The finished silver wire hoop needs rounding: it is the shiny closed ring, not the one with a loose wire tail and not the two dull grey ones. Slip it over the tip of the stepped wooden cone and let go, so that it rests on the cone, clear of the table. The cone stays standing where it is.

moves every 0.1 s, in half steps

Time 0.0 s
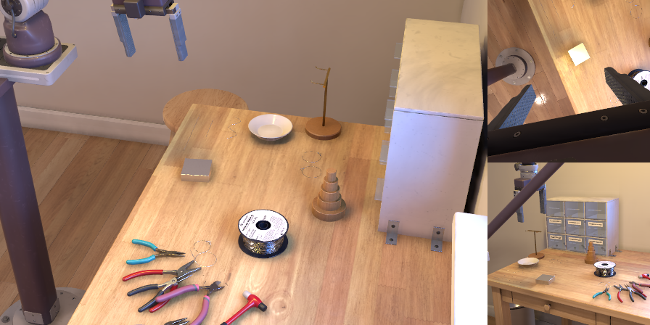C536 R455681592514599507593489464110e402581617

hold
R502510488499510497500
R506526470496524492493
R513546448494542485500
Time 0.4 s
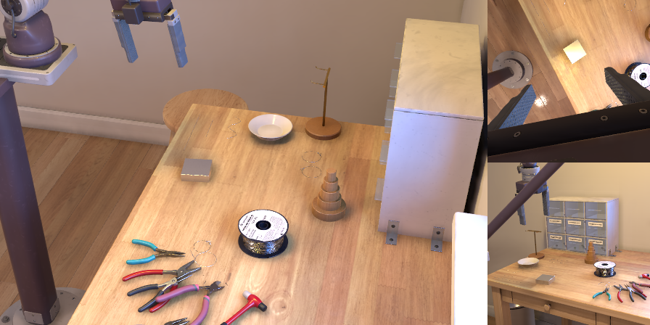C536 R456684588518598504588486455106e403582616

R518562428494556479489
R520572414496564473500
R520574410498568470495
R522576410498568468500
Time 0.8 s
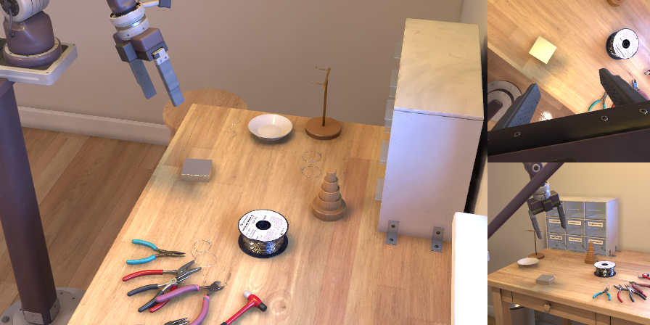C536 R461698572534594491557472423094e412586608

R521578412501566466496
R520580414504564463500
R522580415507564460500e462588317
R525578418510564457500e457610325
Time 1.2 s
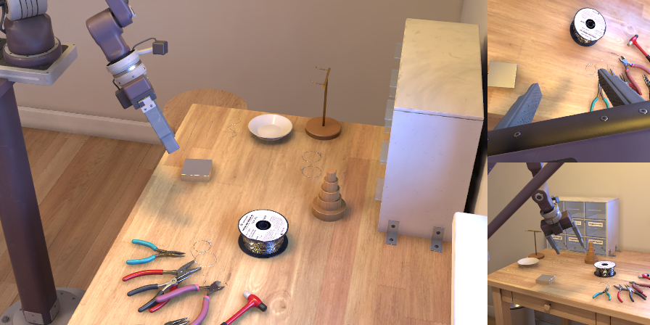C536 R465715555548584476511466407090e412598580

R530576422511560453500e468626350
R534576425515558450500e478638377
R536580430518554447497e489646399
R540584437518552445500e499652422
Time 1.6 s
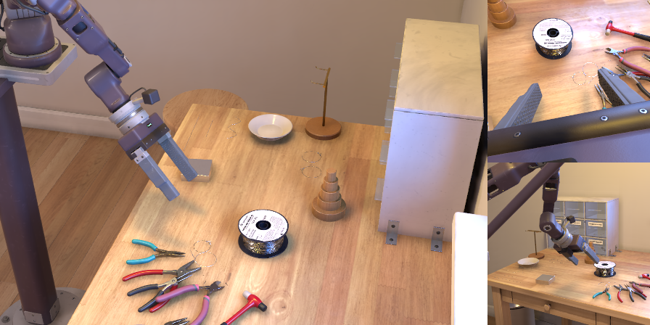C536 R471731541561570463466481408090e408624555

R542586444518548445497e507656441
R538578456515538456500e520630467
R530562472508520475497e530584491
R519538487e528540503
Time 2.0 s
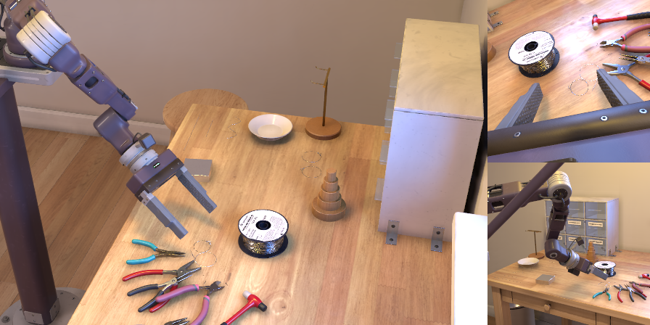C536 R478745533568558455445500417087e412649548

R509518497
R503504499
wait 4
R500500500500500500460
R503504499500500500460e508500503
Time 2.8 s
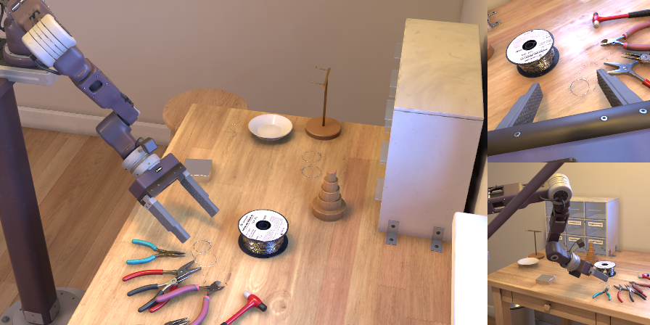C536 R479746533568557454445499417087e414650548

R508506496501500498460e515500507
R509508497e518502508
R508510496502500501500e516502508
R508510496502500501460e513504506
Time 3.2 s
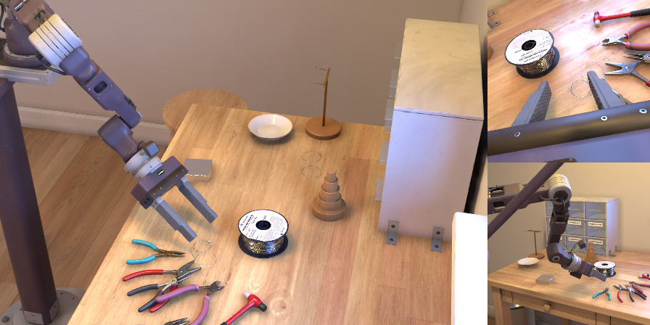C536 R480747532569557455445500417048e417651549

R508510496500500500467e508506503
R505508497
R505508497
R506510496
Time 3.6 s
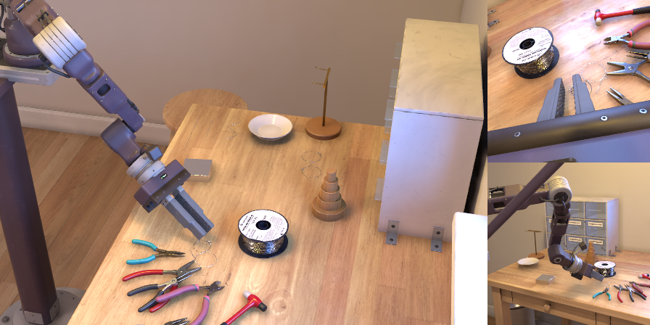C536 R482749532569557455445500417015e418653550

R506510496
R505512497
R503512499
R502510501
